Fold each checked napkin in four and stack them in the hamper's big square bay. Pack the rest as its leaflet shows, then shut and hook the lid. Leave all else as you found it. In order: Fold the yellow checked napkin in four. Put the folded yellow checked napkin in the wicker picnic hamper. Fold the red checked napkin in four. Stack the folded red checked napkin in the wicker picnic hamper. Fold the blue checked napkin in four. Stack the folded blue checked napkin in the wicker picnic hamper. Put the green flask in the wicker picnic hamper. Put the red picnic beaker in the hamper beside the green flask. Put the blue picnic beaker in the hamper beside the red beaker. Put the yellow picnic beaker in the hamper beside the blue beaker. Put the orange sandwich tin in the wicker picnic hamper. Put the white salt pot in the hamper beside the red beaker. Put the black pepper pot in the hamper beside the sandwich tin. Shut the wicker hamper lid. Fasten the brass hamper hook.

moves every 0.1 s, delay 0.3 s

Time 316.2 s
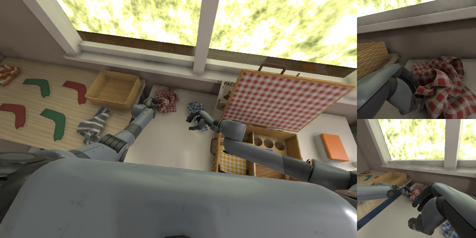C563 R515654322429570490486500599026t516525624i525568625m506568625r487540566e615591247 L461706384545587518528505404022t517473624i525434625m506434625r487460566e442614279 E506563

Lt500494499i500503500m500504499r500500499
Lt501490497i500506499m500505498r500500497
Lt500501500i500501500m500501500r500500501
Lt501494498i500503499m500503499r500500499
Lt499507502i500497501m500497502r500500502
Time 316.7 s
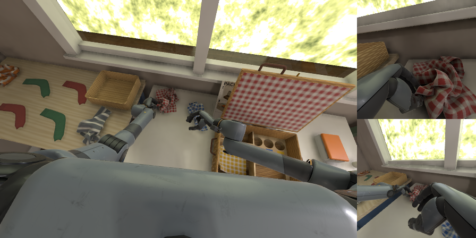C563 R515654322429570490486500599026t516525624i525568625m506568625r487540566e615591247 L461706384545587518528505404011t517466623i525438624m506438624r487460566e442614279 E506563

Lt500496499i500502499m500502499r500500499
Lt501488496i499507498m500506498r500500498
Lt500503501i500498500m500499500r500500501
Lt500498500i500501500m500501500r500500501
Lt501491497i500505499m500504499r500499498
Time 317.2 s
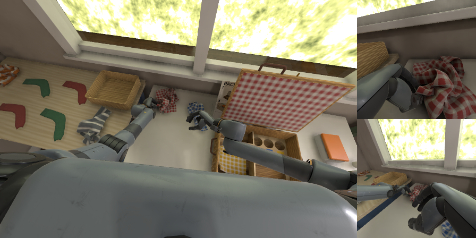C563 R515654322429570490486500599026t516525624i525568625m506568625r487540566e615591247 L461706384545588518528505404003t517461621i525442623m506442623r487460565e442614279 E506563

Lt501488496m500506498r500500497
Lt501492497r500500497
Lt501496499i500504499m500502500r500500497
Lt500499500i500503499m500500501
Lt500501501i500501500m500499501r500500497
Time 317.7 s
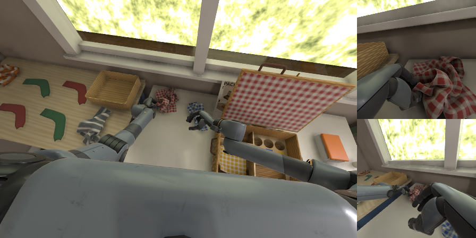C563 R515654322429570490486500599026t516525624i525568625m506568625r487540566e615591247 L461706384545588518528505404000t517457621i524443624m506445622r487460563e442614279 E506563

Lt500502501r500499498
Lt500503501
Lt500503501m500499501r500499501
Lt500503501i500499501r500500502
Lt500499500i500501500m500501500r500501503
Lt501488496i500506498m500506497
Lt503477490i499512495m500511494r500500501
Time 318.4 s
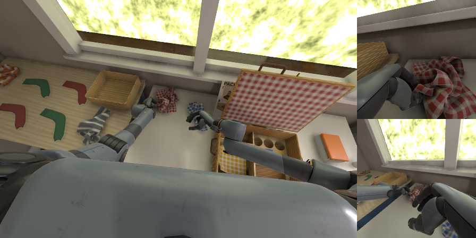C563 R515654322429570490486500599026t516525624i525568625m506568625r487540566e615591247 L461706384545588518528505404000t517460622i524444624m506444624r487458559e442614279 E506563

Lt504472485i499515493m500513493r500499498
Lt504472485i499516493
Lr500500497
Lr500499497
Lt505475487m500509495
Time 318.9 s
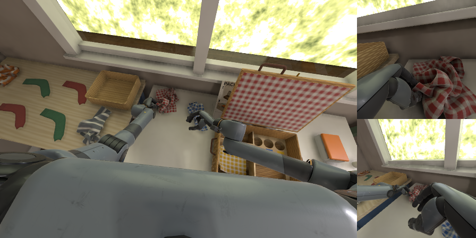C563 R515654322429570490486500599026t516525624i525568625m506568625r487540566e615591247 L461706384545588518528505404000t517457622i524444624m506450621r487458561e442614279 E506563

Li499517493r500499498
Li499518493
Lt504476487m500510495
hold
Li498519492
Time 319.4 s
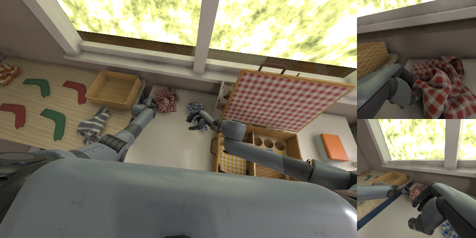C563 R515654322429570490486500599026t516525624i525568625m506568625r487540566e615591247 L461706384545587518528505404000t517454620i524443625m506451621r486457557e442614279 E506563

Lt504475487
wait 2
Li498520491m500510494
hold
L500497500
L500492500
L501488499
L501486498
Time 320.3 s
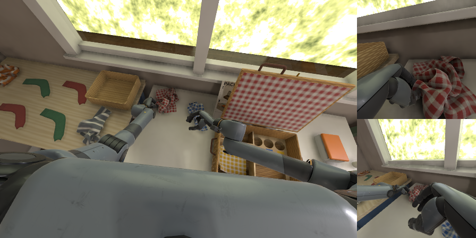C563 R515654322429570490486500599026t516525624i525568625m506568625r487540566e615591247 L461706384545587518528505404000t517453621i524443625m506451622r486457556e442614280 E506563

L502483498
L503482497
L504481497
L504479498
L503477497500501500500e487502488
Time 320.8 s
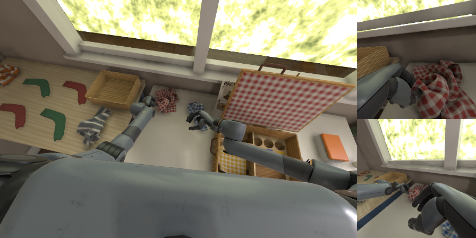C563 R515654322429570490486500599026t516525624i525568625m506568625r487540566e615591247 L461699383545588518528505404000t517453621i524443625m506451622r486457556e440617273 E506563

L504475495500504499500e478500489
L506473492500507497500e476499489
L507469490501507496500e476499487
L507467487501507497500t504475486
L508464485500507497500
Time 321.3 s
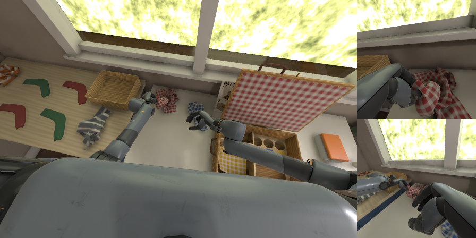C563 R515654322429570490486500599026t516525624i525568625m506568625r487540566e615591247 L463687381545588517526505404000t517453621i524443625m506451622r486457556e435619266 E506563

L508463484500507497500
L508463483500507497500
L507464483500507497500
L506464484500507497500
L505465485500507497500
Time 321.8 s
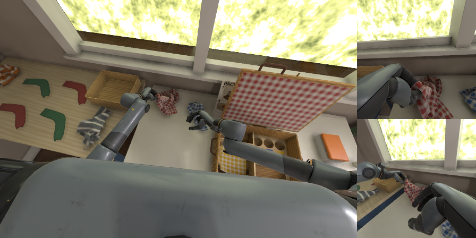C563 R515653322429570490486500599026t516525624i525568625m506568625r487540566e615591247 L467669374552585512514505401000t517453621i524443625m506451622r486457556e422617258 E506563

L505467485499507496500
L504467486499507496500
L503468486498507496500
L503468485498507496500
L504468484498507496500
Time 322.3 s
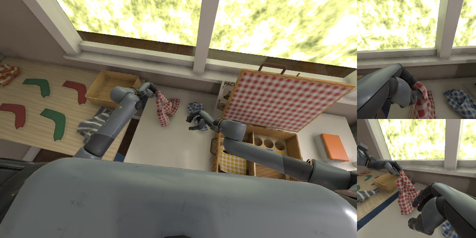C563 R515653322429570490486500599026t516525624i525568625m506568625r487540566e615590247 L471649365558582505502504400000t517453621i524443625m506451622r486457556e412614253 E506563

L504468484498507495500
L503468484499507495500
L502468484499507496500
L502469483498507496500
L503469483498507496500
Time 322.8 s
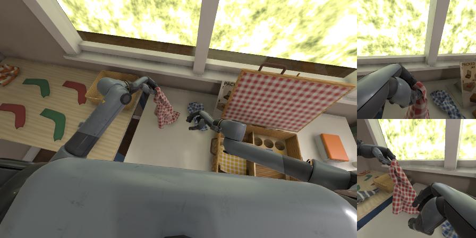C563 R515653322429570490486500599026t516525624i525568625m506568625r487540566e615591247 L473633357563578496491502400000t517453621i524443625m506451622r486457556e403608252 E506563

L503469483498507496500
L502469482498507496500
L501470482498507496500
L501470482499507496500
L501470481499507496500
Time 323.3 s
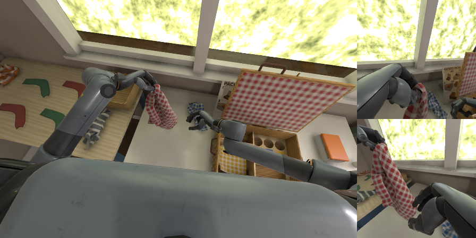C563 R515653322429570490486500599026t516525624i525568625m506568625r487540566e615591247 L474615347567572485478501402000t517453621i524443625m506451622r486457556e397603251 E506563

L501477485498506497500
L501489493499503498500
hold
hold
hold
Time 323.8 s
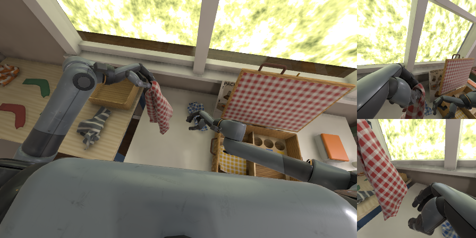C563 R515653322429570490486500599026t516525624i525568625m506568625r487540566e615591247 L475598336570567474465500406000t517452620i524443625m506451622r486457556e393600251 E506563

hold
hold
hold
hold
hold
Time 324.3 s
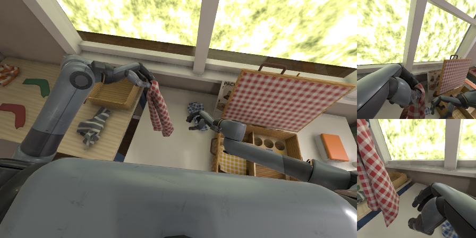C563 R515653322429570490486500599026t516525624i525568625m506568625r487540566e615591247 L475597336570566474465500406000t517452620i524443625m506451622r486457556e393600251 E506563

hold
hold
hold
hold
hold
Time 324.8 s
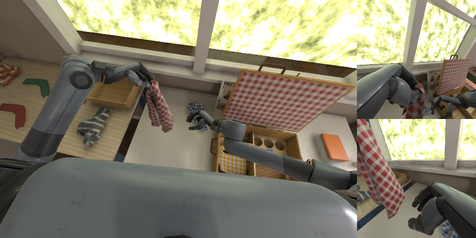C563 R515653322429570490486500599026t516525624i525568625m506568625r487540566e615591247 L475597336570566474465500406000t517452620i524443625m506451622r486457556e393600251 E506563

hold
hold
hold
hold
hold
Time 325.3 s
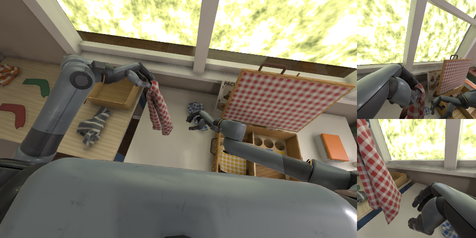C563 R515653322429570490486500599026t516525624i525568625m506568625r487540566e615591247 L475597336570566474465500406000t517452620i524443625m506451622r486457556e393600251 E506563

hold
hold
hold
hold
hold
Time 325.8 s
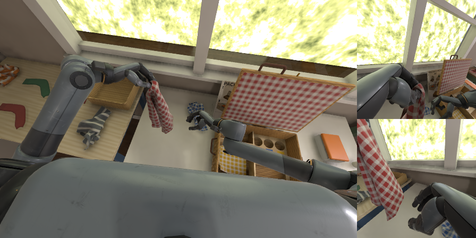C563 R515653322429570490486500599026t516525624i525568625m506568625r487540566e615591247 L475597336570566474465500406000t517452620i524443625m506451622r486457556e393600251 E506563

hold
hold
hold
hold
hold
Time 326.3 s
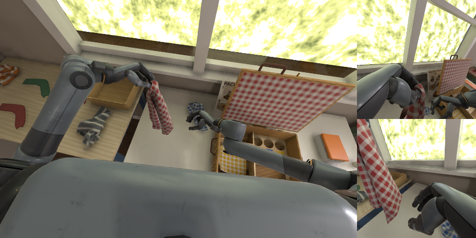C563 R515653322429570490486500599026t516525624i525568625m506568625r487540566e615591247 L475597336570566474465500406000t517452620i524443625m506451622r486457556e393600251 E506563

hold
hold
hold
hold
hold
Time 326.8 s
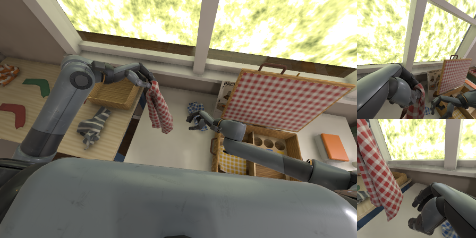C563 R515653322429570490486500599026t516525624i525568625m506568625r487540566e615591247 L475597336570566474465500406000t517452620i524443625m506451622r486457556e393600251 E506563

hold
hold
hold
hold
hold
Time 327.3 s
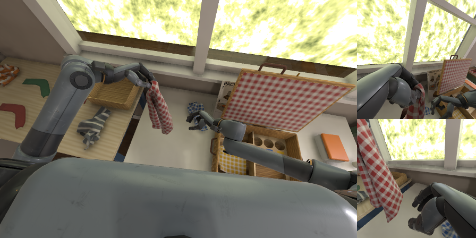C563 R515653322429570490486500599026t516525624i525568625m506568625r487540566e615591247 L475597336570566474465500406000t517452620i524443625m506451622r486457556e393600251 E506563

hold
hold
hold
hold
R497500500500504501500 L497503510500495500500
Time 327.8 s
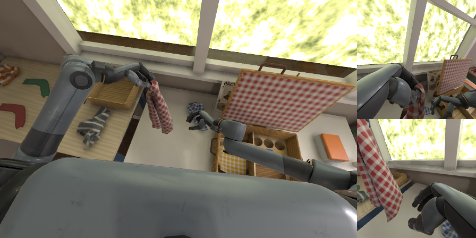C563 R515653322429570490486500599026t516525624i525568625m506568625r487540566e615591247 L475597336570566474465500406000t517452620i524443625m506451622r486457556e393600251 E506563

R494501500500508501500 L495506520500490500500
R493502499500509501500 L495506522500489500500
R493501499500509502500 L496506521500488500500
R493501500500509502500 L496506520500488500500
R493501500501509501500 L496506519500488500500
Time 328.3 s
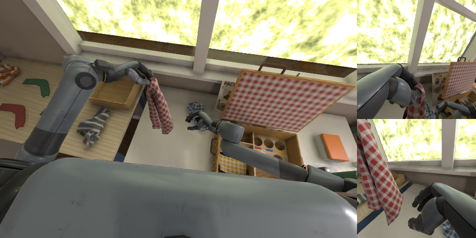C563 R513654322428569495494500600026t516525624i525568625m506568625r487540566e612594243 L474599342572566480474500404000t517453620i524443625m506451622r486457556e393600251 E506563

R493502500501509501500 L496506518500488500500
R493502499500509501500 L497505515501488500500
R492501499500509501500 L497504512501488500500
R492501500500509502500 L497504510500488500500
R492502500500510501500e472513481 L498504508500487500500
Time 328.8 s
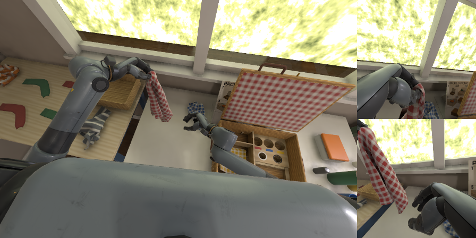C563 R509654323426567508511500599026t516525624i525568625m506568625r487540566e602605231 L472602353575566497496500400000t517453621i524443625m506451622r486457556e397603253 E506563

R492502500500510500500 L499503506500486499500
R492502501501510501500 L499502505501486499500
R492502501501510501500 L499502505501486500500
R491502501500510501500 L499502504501486500500
R491502502500509500500 L499502504500486499500
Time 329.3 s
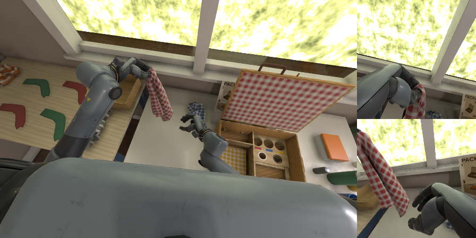C563 R505655324428566522529500596026t516525624i525568625m506568625r487540567e588613220 L470604359574565515520500402000t517453621i524443625m506452622r486457556e403609251 E506563

R491502503501509500500 L499502505500486499500
R491503504501510501500 L500503505501486500500
R491503504500510501500e469502493 L500503504501486500500
R491502504500510500500e480502500 L499503503500486500500
R491502504501510500500e484502503 L499502503500487500500
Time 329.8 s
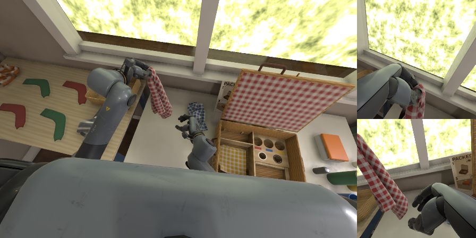C563 R501656326433565535546499589026t516525624i525568625m506568625r487540567e568617211 L470605362568565535545500411000t517453621i524443625m506452622r486457556e415615248 E506563

R491503505501510501500e487502505 L500502504501487499500
R491503505500509501500e491503509 L500502503501486499500
R491503505500509501500e494503512 L501502502500486500500
R491504506501510501500e495504515 L501501502500486500500e512502505
R490504507501510500500e494505517 L501501502500486499500e502500508
